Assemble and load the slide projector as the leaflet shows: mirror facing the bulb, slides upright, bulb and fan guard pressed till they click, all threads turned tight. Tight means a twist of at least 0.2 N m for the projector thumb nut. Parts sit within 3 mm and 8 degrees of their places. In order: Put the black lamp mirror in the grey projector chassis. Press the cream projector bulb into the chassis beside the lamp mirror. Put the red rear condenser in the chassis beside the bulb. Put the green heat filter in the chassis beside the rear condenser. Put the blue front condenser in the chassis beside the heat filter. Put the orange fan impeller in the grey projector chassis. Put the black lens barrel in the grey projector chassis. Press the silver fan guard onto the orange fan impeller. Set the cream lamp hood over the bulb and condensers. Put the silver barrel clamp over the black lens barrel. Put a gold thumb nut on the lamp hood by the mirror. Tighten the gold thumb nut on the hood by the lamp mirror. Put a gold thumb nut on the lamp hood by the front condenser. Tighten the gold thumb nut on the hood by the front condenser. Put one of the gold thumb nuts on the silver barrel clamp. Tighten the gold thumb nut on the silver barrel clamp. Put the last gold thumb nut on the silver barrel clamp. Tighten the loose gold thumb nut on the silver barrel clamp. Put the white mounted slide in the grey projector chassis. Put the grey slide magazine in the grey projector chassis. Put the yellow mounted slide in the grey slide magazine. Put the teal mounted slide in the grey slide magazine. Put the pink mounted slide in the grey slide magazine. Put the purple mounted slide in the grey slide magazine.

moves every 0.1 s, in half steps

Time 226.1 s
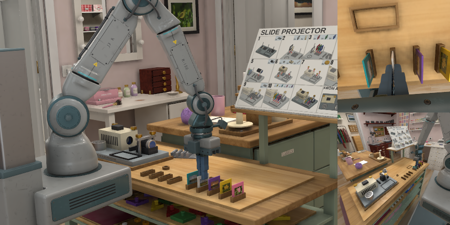C510 R526613615500600499568499427002e484477607

R500488500
R500476500
R498456506
R493436515
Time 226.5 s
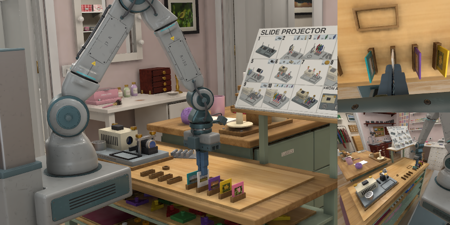C510 R526608616500600499568499427002e481474606

R482418534
R470410554
R462410570
R456418583
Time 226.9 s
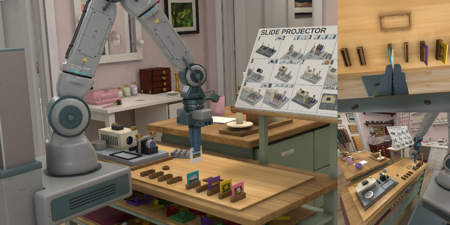C510 R520590626501600499568499427002e464466607

R448442595
R444466604
R440486612
R439496616
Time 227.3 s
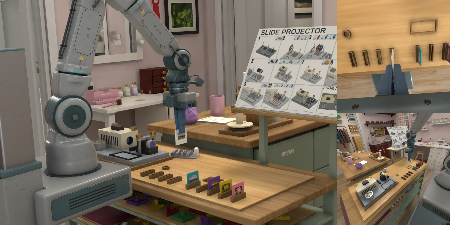C510 R509582647501600499568499427002e455464610

R436500619
R436500619
R436500619
R438500617
